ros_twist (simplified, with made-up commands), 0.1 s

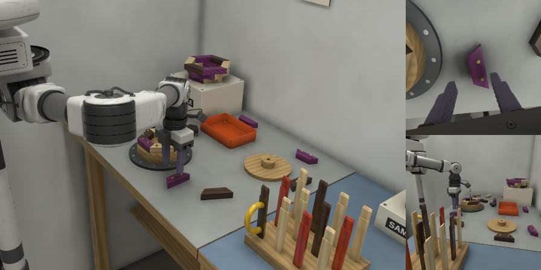R 572 -141 921, -2 1 -100, 10 -100 -1, 50. Base. Camera -30 -1026 1587, 55 69 -47, 80 -60 5

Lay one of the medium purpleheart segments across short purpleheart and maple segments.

twist: {linear: {x: 0.009, y: -0.006, z: -0.003}, angular: {x: 0.03, y: -0.01, z: -0.03}}
gripper: {position: 0.050}
cmd_vel: {linear: {x: 0.000, y: 0.000}, angular: {z: 0.00}}
